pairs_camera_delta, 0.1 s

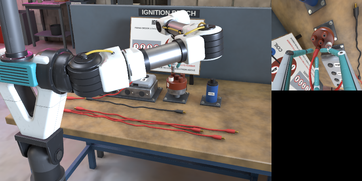R 194 -120 1457, 2 63 77, -94 27 -20, 30, tips 0 -21 200, 18 10 200, -19 11 200. Base. Camera 699, -4 -90 -43

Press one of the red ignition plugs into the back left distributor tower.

position x=+0 y=-1 z=+1 rotation rx=-3.5 ry=+0.5 rz=-0.8 grip=+1 thumb thumb_x=+0 thumb_y=+0 thumb_z=+0 index index_x=+0 index_y=+0 index_z=+0 middle middle_x=+0 middle_y=+0 middle_z=+0 | base forward=+0 left=+0 turn_left=+0.0
